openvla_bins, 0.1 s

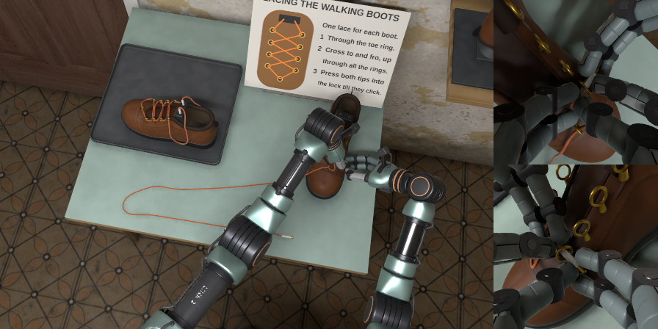R 275 1 1399, -66 -24 71, 72 -45 52, 0, tips 0 -7 145, 12 8 147, -12 4 145. L 239 -14 1384, 27 30 91, 45 80 -40, 0, tips 0 6 147, 12 -6 148, -12 -5 147. Base. Camera 2144, 1 -36 -93

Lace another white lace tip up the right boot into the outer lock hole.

128 128 128 128 128 128 0 128 128 128 128 128 128 128 128 128 128 128 128 128 128 128 4 128 131 128 128 126 128 128 126 128 128 128 128
